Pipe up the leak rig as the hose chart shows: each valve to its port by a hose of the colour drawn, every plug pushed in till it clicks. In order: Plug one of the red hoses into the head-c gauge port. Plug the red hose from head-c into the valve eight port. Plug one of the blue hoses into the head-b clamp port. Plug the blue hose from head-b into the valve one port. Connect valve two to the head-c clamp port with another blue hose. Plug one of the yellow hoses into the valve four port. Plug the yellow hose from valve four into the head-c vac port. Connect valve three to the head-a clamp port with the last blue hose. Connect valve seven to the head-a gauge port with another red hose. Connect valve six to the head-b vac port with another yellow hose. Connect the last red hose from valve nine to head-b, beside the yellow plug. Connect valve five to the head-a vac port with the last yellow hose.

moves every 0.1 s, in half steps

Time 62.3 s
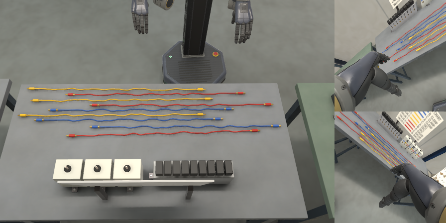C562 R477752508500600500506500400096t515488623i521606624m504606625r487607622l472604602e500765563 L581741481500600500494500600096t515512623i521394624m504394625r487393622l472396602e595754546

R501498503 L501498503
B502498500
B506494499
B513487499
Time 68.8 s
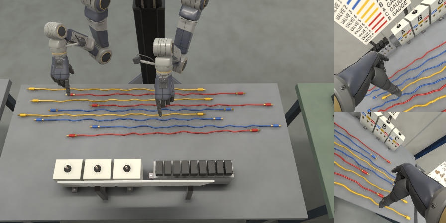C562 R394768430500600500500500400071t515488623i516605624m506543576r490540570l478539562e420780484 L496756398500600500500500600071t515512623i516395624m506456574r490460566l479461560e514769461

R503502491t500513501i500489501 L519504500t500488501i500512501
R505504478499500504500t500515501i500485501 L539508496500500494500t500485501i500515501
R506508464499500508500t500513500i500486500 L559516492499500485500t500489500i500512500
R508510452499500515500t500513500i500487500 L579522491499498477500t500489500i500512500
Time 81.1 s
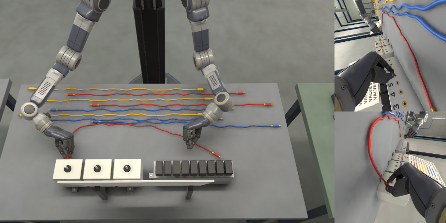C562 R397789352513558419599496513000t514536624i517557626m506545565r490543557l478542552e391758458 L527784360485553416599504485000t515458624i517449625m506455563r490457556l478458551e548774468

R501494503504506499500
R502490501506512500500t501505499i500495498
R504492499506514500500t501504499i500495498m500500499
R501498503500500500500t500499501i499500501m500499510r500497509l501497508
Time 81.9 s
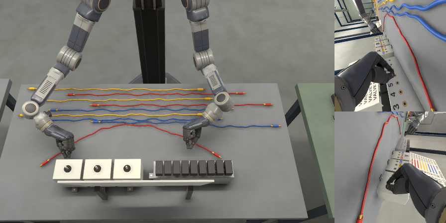C562 R397788352510560421600496509000t514540625i516553626m506544574r490540566l479539560e391759459 L527784360485553416599504485000t515458624i517449625m506455563r490457556l478458551e548774468

Rt501508497i501491497m500500498r500500498l500500499
Rt501505498i501493498r500500498l500500499 Lt502489496i502511495m500500501r500500501l501501501
R501498498t501498499i500503500m500499500r500500499 L501498498t501499499i500501498m500501506r500501504l501502503
R496494501t501493499i498513501m500500501r500500501 L499494502500498500500t500508500i498490500m500501509r500502508l501503506
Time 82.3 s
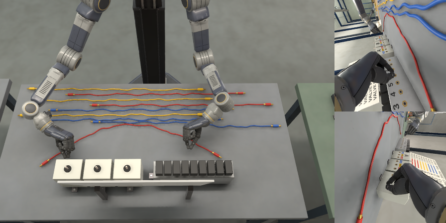C562 R397788351510560421600496509000t514538625i517551625m506543573r490540565l478539559e391759458 L527784359485553416599504485000t515459624i517448625m506456566r490458558l479460553e548774468

R489490503t501492499m500500502l500500501 L499488508500494500500t500510501i498489501m500501508r500501505l500501505
R479484506500504500500t500493500i499510499 L500482513502488501500t500509501i499490501m500499504l500501503
R473478504500510500500 L502478513504478501500m500500502r500500502l500500502
R474478502501518498500 L507476511506470502500m500500502
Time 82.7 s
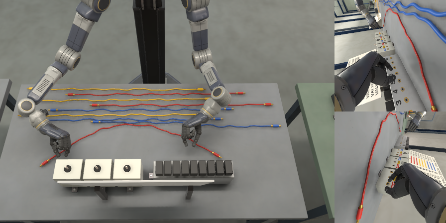C562 R392784352506560420600496504007t515531624i516562625m506544575r490540566l478539560e390758459 L527780361496555416600505498007t515469624i516437626m507456573r490459563l478461557e546776471

R477482501503526499500 L513476506505466504500r500500502l500500502
R479488499503528499500 L518482502505464504500r500500502
R481490500503528499500 L522490499505462504500l501500502
R481492500503530499500 L520492496506462502500r500501501
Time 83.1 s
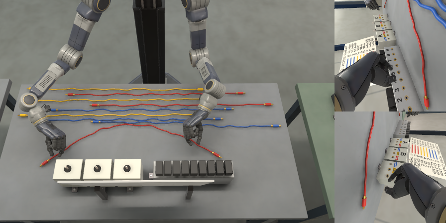C562 R386782351490562422598494482007t515531624i516563625m506544575r490540566l478539560e391762463 L532777361517559421596507526008t515469624i516437626m507456574r490459566l479461559e544778475

R482496498503530499500 L521496494506464502500
R482498496503528499500 L519498494506464502500
R484500497504528499500 L520498492506462502500
R484502497504530499500 L520500492505462504500
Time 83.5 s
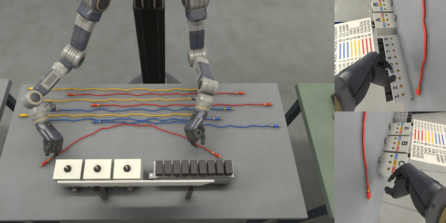C562 R381782351474564428592494461007t515531624i516563625m506544575r490540566l478539560e393765466 L537777360537563431586507551008t515469624i516437626m507456574r490460566l479461560e541778475

R485504495503530499500 L522500491505462504500
R485506495502528501500 L524504491508462503500
R485508495502528501500 L524506491508464503500
R485510495503528499500 L529510489506466502500
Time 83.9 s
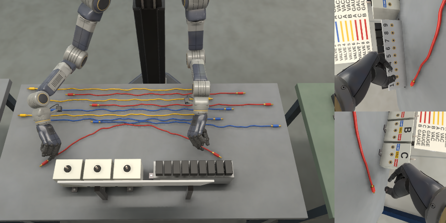C562 R377785349459566437581495442007t515531624i516563625m506544575r490540566l478539560e395767467 L543778358552567447568505573008t515469624i516437626m507456574r490460566l479461560e539777472

R483510494503528499500 L539514485504466501500
R484510492502528501500 L547526484504476501500
R485510493502524501500 L554540482
R489508496502518501500 L549540487
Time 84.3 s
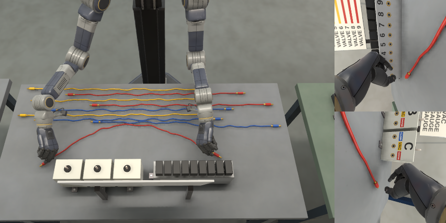C562 R373787348449567447569496428007t515531624i516563625m506544575r490540566l478539560e398767466 L553785354559568456557503582008t515469624i516437626m507456574r490460566l479461560e539776469

R490504499500512500500 L534530494
R494502500500506500500 L515514499
hold
R501498503500500500500
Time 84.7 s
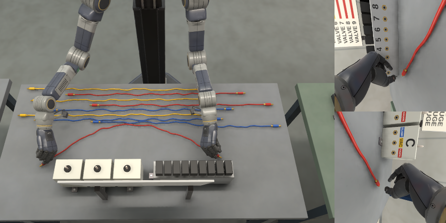C562 R372788348447568449566496425007t515531624i516563625m506544575r490540566l478539560e398767465 L556788353558568456557504582008t515469624i516437626m507456574r490460566l479461560e540776469

L499500502
hold
R501504504 L501506504
R503514505 L499512508
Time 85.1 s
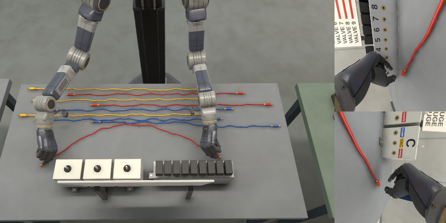C562 R372789348447568449566496425007t515531624i516563625m506544575r490540566l478539560e398767465 L556789353558568456557504582008t515469624i516437626m507456574r490460566l479461560e540776469

R504526508 L498524512499498502500
R506532508501502498500e499504508 L497532514497496501500
R504534508 L498536512
R501532504 L500532506
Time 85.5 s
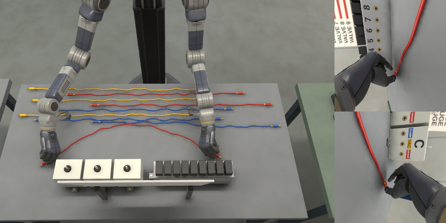C562 R372796349447568450565496424007t515531624i516563625m506544575r490540566l478539560e399769467 L555796356559568456556505583008t515469624i516437626m507456574r490460566l479461560e539778473

R501524504 L501524503
R501514503 L501516503
R501510503 L501510503
Rt503500500
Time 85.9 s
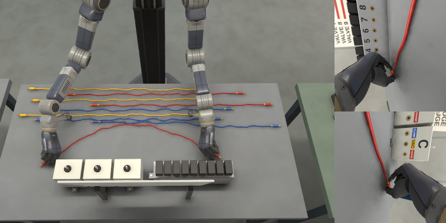C562 R372798349446568449565495424007t513531624i515563625m506544575r490540566l478539560e399769468 L555798356559568456556505583007t513468624i515437626m507456574r490460566l479461560e539778474

Lt503501501i500501500
Rt504499501
Rt503501500i500499500 Lt504499501i500503500
Rt503507499i501494499m500500498r500500499l501501499 Lt503494500i501506500
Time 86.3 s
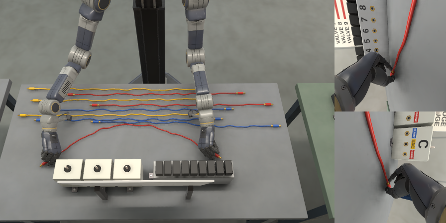C562 R372798349446568449565495424007t513531624i515563625m506544575r490540566l478539560e399769467 L555798356559568456556505583007t512468625i515437626m507456574r490460566l479461560e539778474

Rt504513497i502488497m500500497r500500497l501500497
Rt504516495i503485495m500500497l501500497 Lt503493499i501507499
Rt503512496m500500497r500500497l501500497 Lt502494499i501508499
R501500504i502487495m500500497r500500497l501501497 L503502503i501508498l500500499
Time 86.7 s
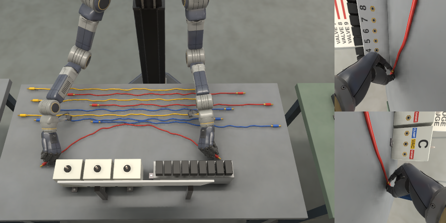C562 R372798349447568449565495424000t514537623i516560625m506544571r490540562l479539556e399769467 L555798355559568455556506583001t513465625i515440627m507456574r490460566l479461560e539778474

R501492504m500500497 L503494503t503489496i502513495m500500497r500500498l500500498
R499490502m500500497r500500497l500500498 L503490503t503484494i503519492r500500497l500500497
R499490502t501508497i501491497m500500497r500501497l500500498 Li503516494m500500497r500500497
Rt501503499i501496499m500500497l500500498 Lt502488497i502510497m500500497r500500497l501500497
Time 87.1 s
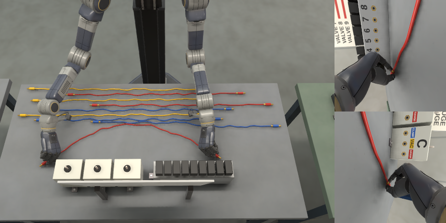C562 R372797349447568450565496424000t514536623i516559624m507544567r491540559l479540553e399769467 L555797356559568456556505583000t514464624i516442626m507456571r490460563l479461557e539778474

Rt500503499m500500497l500501498 Lt501492498i501507498m500500497r500500497
Rm500500497r499501499 Lm500500497r500500497l501499498
Ri500496499 Lm500500497r500500497l500500498
Rr499502499l500501500 Lm500500497r500499498l500500498
